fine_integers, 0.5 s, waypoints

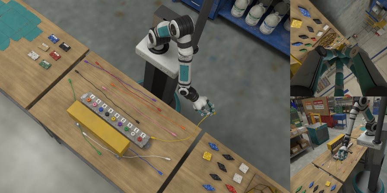R 195 526 355, -15 82 -55, 11 57 82, 7, tips 0 -12 145, 10 -4 144, 7 8 144, -5 11 145, -10 -5 145. Base. Camera 1022 525 1965, -37 -22 -90, -61 79 6
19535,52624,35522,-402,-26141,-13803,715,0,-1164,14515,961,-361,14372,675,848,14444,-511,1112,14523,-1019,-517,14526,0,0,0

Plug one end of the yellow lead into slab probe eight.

29742,45922,31843,375,-28570,-14371,0,0,-699,14268,486,-163,14088,219,387,14114,-193,219,14017,-217,-26,14020,5,-5,1
